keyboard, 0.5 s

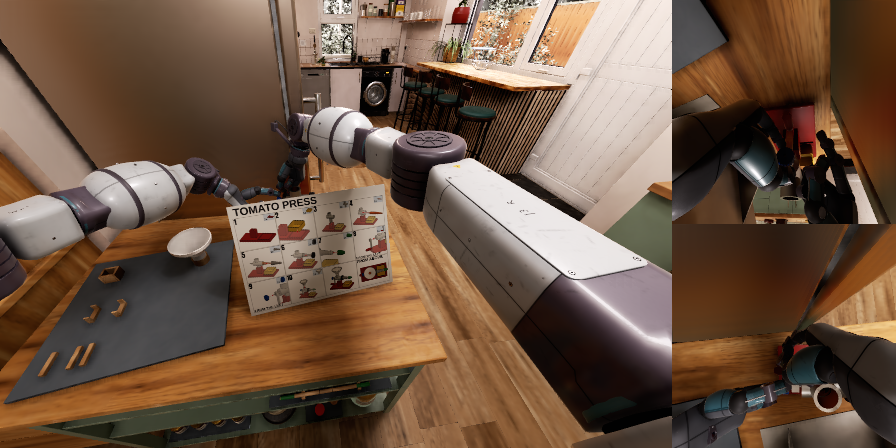R -205 455 680, -51 64 -58, 20 74 64, 0, tips 44 96 117, 41 136 150, 8 50 80. L -214 468 662, 93 10 36, -2 -95 31, 20, tips 21 -30 153, 23 -86 154, 9 -54 92. Base. Head -10 41. Camera 594, 0 65 76, 100 0 0

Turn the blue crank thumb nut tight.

L> a2 f1 i9 e4 l1 x4 thumb 0 1 0 index 0 5 0
